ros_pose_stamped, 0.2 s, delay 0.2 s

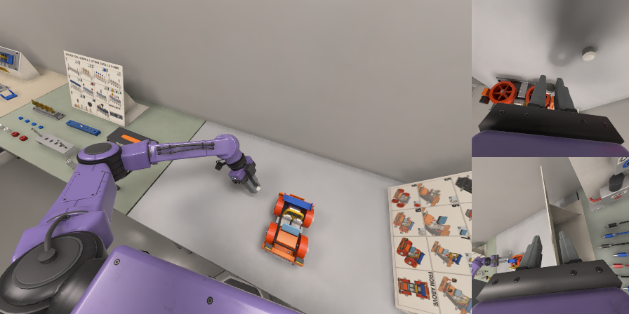R 402 -610 1151, 66 31 -68, -11 -86 -50, 36. L 460 55 908, -11 -55 -83, 98 -20 0, 20. Base. Camera 122 23 1520, 59 19 -79, 30 -95 0
right_pose: {position: {x: 0.4020, y: -0.6103, z: 1.1513}, orientation: {x: -0.906, y: 0.143, z: -0.330, w: 0.222}}
right_gripper: {position: 0.0364}
left_pose: {position: {x: 0.4595, y: 0.0551, z: 0.9082}, orientation: {x: 0.742, y: 0.604, z: -0.225, w: 0.185}}
left_gripper: {position: 0.0198}
base: {forward: 0.0000, left: 0.0000, turn_left: 0.000}

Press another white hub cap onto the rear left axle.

right_pose: {position: {x: 0.4021, y: -0.6104, z: 1.1511}, orientation: {x: -0.906, y: 0.143, z: -0.330, w: 0.222}}
left_pose: {position: {x: 0.4207, y: -0.0056, z: 0.9014}, orientation: {x: 0.689, y: 0.616, z: -0.285, w: 0.253}}
left_gripper: {position: 0.0000}
base: {forward: 0.0001, left: 0.0000, turn_left: 0.000}
